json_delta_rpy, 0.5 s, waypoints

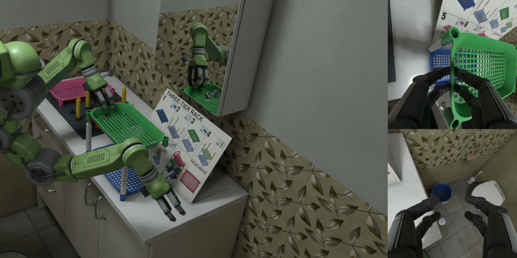R 345 -616 140, 33 -52 -79, -59 -77 26, 49, tips 19 -32 146, 18 33 147, -18 32 147, -18 -33 147. L 504 -105 222, 14 -53 -84, -22 -84 49, 0, tips 18 5 145, 18 -7 145, -18 -8 145, -18 4 145. Base. Camera -521 -1215 1142, 70 47 -54, 62 -77 14

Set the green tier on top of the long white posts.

{"right": {"position": {"x": 0.0, "y": 0.2, "z": 0.1}, "thumb": {"thumb_x": 0.0, "thumb_y": -0.2, "thumb_z": 0.0}, "index": {"index_x": 0.0, "index_y": -0.1, "index_z": 0.0}, "middle": {"middle_x": 0.0, "middle_y": -0.2, "middle_z": 0.0}, "ring": {"ring_x": 0.0, "ring_y": 0.1, "ring_z": 0.0}}, "left": {"position": {"x": 0.1, "y": -0.2, "z": -20.0}, "rotation": {"roll": -0.5, "pitch": -0.2, "yaw": -0.2}, "thumb": {"thumb_x": 0.0, "thumb_y": -39.5, "thumb_z": -34.0}, "index": {"index_x": 0.0, "index_y": 50.3, "index_z": -50.5}, "middle": {"middle_x": 0.0, "middle_y": 51.1, "middle_z": -50.0}, "ring": {"ring_x": 0.0, "ring_y": -50.2, "ring_z": -54.2}}, "base": {"forward": -0.1, "left": -0.1, "turn_left": 0.0}}
